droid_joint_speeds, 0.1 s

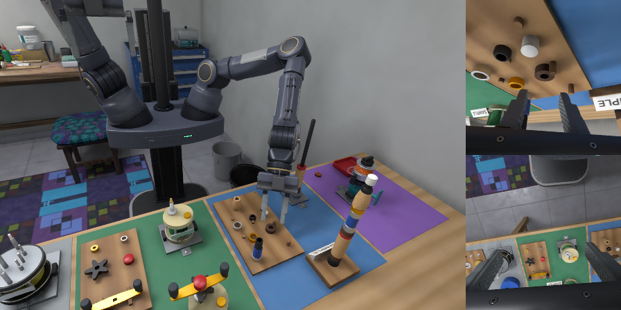R joints -29 5 0 84 -17 100 27, 364 -151 441, 0 0 -100, 0 100 0, 110. L joints 30 57 32 87 -68 16 8, 650 201 59, 56 -32 -77, 50 87 0, 41. Torso joints 495. Base. Camera 1049 -100 583, -77 32 -56, 35 93 6

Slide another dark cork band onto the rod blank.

[0.00, 0.00, 0.00, 0.00, 0.00, 0.00, 0.00, 0.00, -0.08, 0.11, -0.21, -0.04, -0.09, -0.19, 0.11, 0.62, 0.000, 0.000, 0.000, 0.00]
